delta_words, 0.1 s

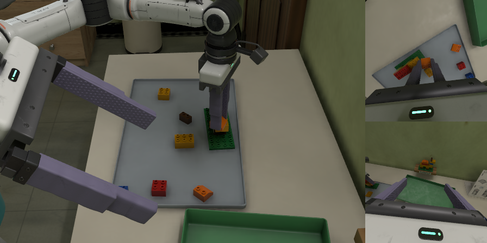R -52 336 343, 79 61 4, 6 0 -100, 128. L 66 663 800, 0 100 0, -40 0 -92, 30. Base. Camera 774, -2 64 77, 100 3 0

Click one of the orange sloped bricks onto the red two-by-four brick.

R up 1 L right 2 up 10 away 25 tipaway 1 cw 18 close 9 B500500500
